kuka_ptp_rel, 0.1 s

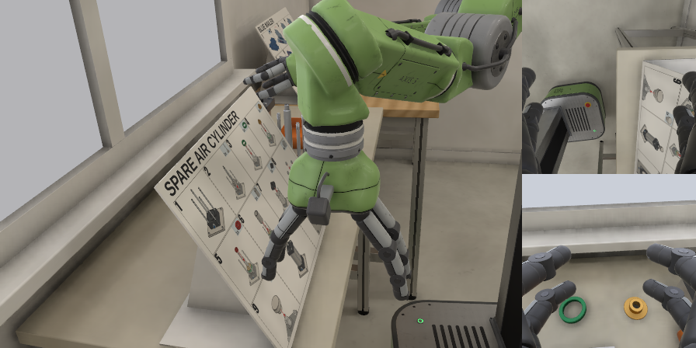R joints -41 -31 56 71 101 66 -39, 556 -26 1021, 92 -17 -35, -18 -98 0, 65, tips 19 -40 143, 18 41 143, -18 41 142, -18 -41 142. L joints 55 15 40 54 126 141 -120, 371 610 983, 0 0 -100, 98 -18 0, 126, tips 18 74 147, 18 -74 147, -18 -74 147, -18 74 147. Torso joints 811. Base. Camera 357 1086 1339, 17 -88 -44, -99 -15 -8

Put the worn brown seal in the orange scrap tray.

R: PTP_REL {A1 -3.12, A2 -0.22, A3 0.55, A4 0.13, A5 -1.59, A6 3.47, A7 -0.33}
